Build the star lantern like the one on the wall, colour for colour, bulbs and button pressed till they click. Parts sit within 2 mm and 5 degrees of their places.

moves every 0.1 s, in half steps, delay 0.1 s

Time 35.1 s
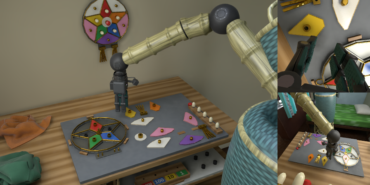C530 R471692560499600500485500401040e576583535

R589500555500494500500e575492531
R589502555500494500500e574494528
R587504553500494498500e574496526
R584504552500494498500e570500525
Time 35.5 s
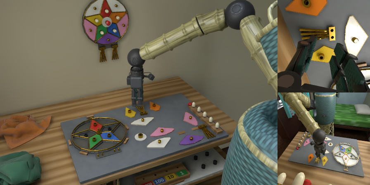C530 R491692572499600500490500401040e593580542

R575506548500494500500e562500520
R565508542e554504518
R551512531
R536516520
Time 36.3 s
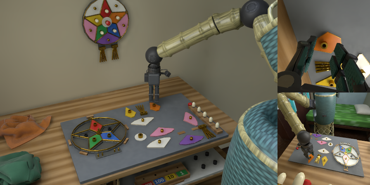C530 R510695584500600500494500400040e611581548

R500510498
R500520498
R500528498
R500530498
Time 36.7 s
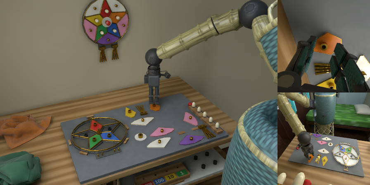C530 R510698584500600500494500400040e610582549

R500528500
R500524500
R500518500
R500512500e501508506
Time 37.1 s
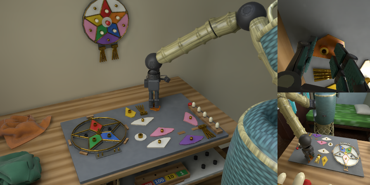C530 R510704584500600500494500400040e608585550

Re503506503
hold
R500502498500500500460
hold
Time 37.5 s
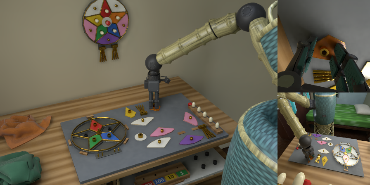C530 R510705584500600500494500400039e608586550

hold
hold
hold
hold
R498484499
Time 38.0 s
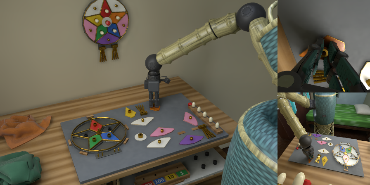C530 R510705584500600500494500400012e608586550

R495464495500502500500
R479450482500510500500
R463450466500522500500e476470475
R443458450500534498500e455466466
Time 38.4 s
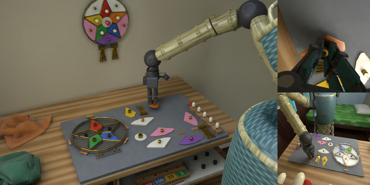C530 R507697582500600500489500401012e608582548

R430468439500546498500e434466456
R424478432500554500500e424468450
R422484430500558500500e421472445
R425492434500560500500e419478445
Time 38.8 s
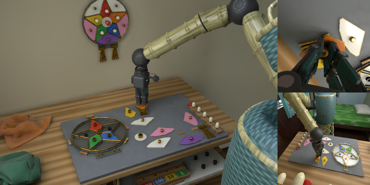C530 R492691568500600500455500411012e595575539

R427498435500562500500e419482443
R427500433500562500500e420486439
R424500432500562500500e419490437
R424502432500560500500e419496435
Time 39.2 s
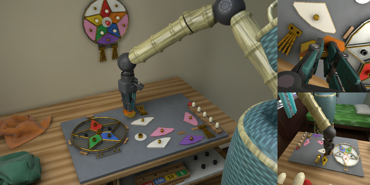C530 R476691554500600500420500440012e577571526

R425504434500554500500e423500436
R430506439500544500500e431506442
R440508444500534500500e441510452
R453514458500520500500
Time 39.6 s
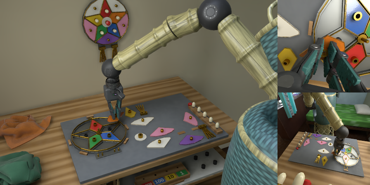C530 R460692540500600500404500473012e561571512

R466516471500510500500
R484510485
hold
hold
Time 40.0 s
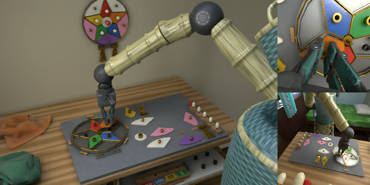C530 R454695534500600500402501481012e553573507

hold
R500510500
R500518498
R500522500
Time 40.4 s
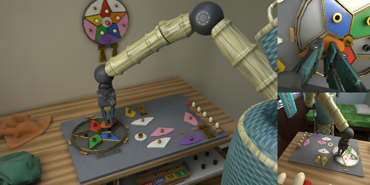C530 R455696534500600500402500480012e553574507

R500518500
R500516500
R500516500
R500514500
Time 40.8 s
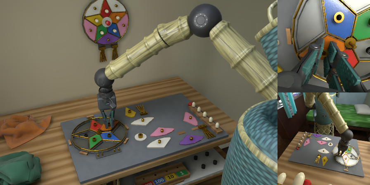C530 R455700535500600500402500480012e552576508

R500512500
R500510500
R500508498
hold
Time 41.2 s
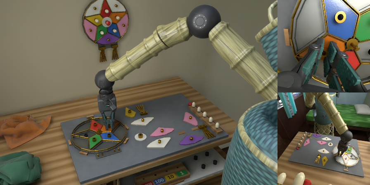C530 R455701535500600501402500480012e551577508

hold
R500508500498500500515
hold
hold
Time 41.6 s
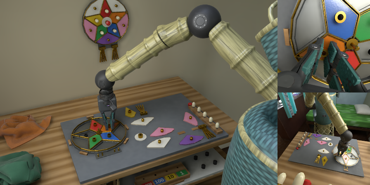C530 R455701535499600501402499480018e551576508

hold
hold
hold
R501490498
R502472501500498498513
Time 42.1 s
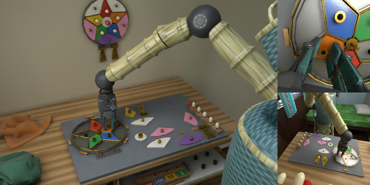C530 R454701535499600501402499480026e551576508

R513456521e526482512
R529454543500498500500
R545468567498496500500
R554484582498492500500
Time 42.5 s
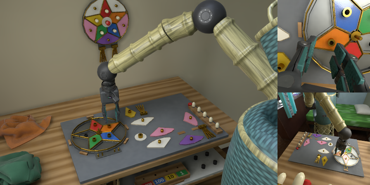C530 R459693541500600500402500479040e556573510

R559496591500490500500
R559500591500490500500e549508552
R554504580500492500500e545512549
R547508569500494500500e536512539
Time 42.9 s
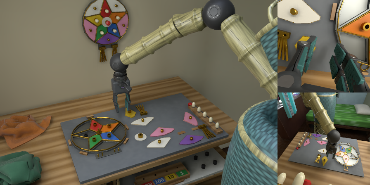C530 R471692560500600500404500472040e567573520

R535516553e523514529
R521520536502498500500e511514520
R510514518
hold
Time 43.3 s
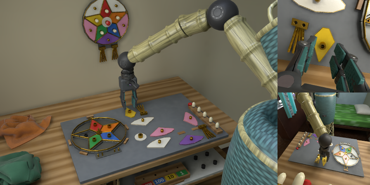C530 R478695570500600500405500469040e572576528

hold
hold
R498510500
R499518502
